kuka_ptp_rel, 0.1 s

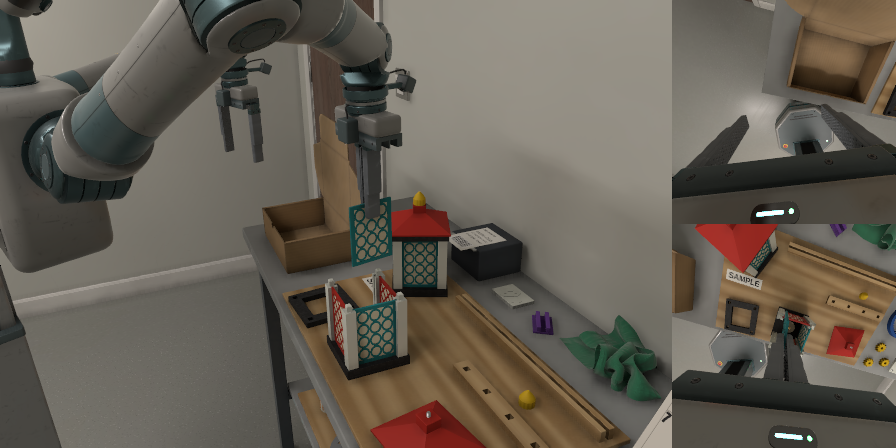R joints -11 123 9 121 -63 71 44, 441 -451 272, 1 -1 -100, -20 -98 1, 3. L joints 96 33 -82 112 -81 99 -100, 537 122 238, 0 0 -100, 0 -100 0, 128. Torso joints 702. Base. Camera -146 -1098 633, 57 72 -40, 77 -64 -5

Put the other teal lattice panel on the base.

R: PTP_REL {A1 -0.30, A2 -0.12, A3 -0.29, A4 0.76, A5 -0.63, A6 -0.67, A7 1.56}
R: GRIP(0.0)
L: PTP_REL {A1 0.04, A2 0.01, A3 0.03, A4 -0.04, A5 0.05, A6 0.03, A7 -0.04}
